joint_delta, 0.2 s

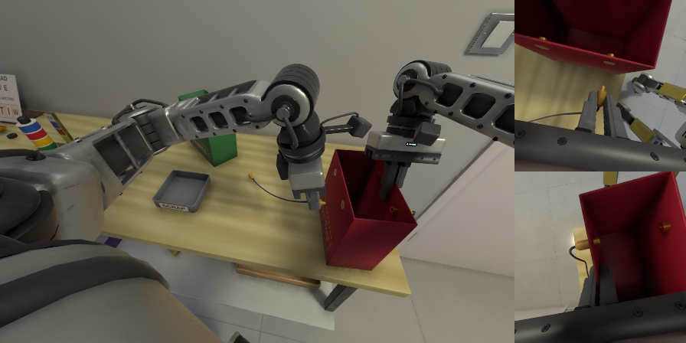R joints 93 -1 -96 47 -74 110 -157, 477 -33 158, -37 -18 -91, -44 90 0, 3. L joints 66 41 -60 126 -101 94 14, 371 87 169, 14 -28 -95, -90 -44 0, 11. Torso joints 415. Base. Head 33 44. Camera 109 45 472, 61 40 -69, 55 -84 0

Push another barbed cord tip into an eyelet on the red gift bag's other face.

R500501501500501500500497 L500497499500499500502489 E500500
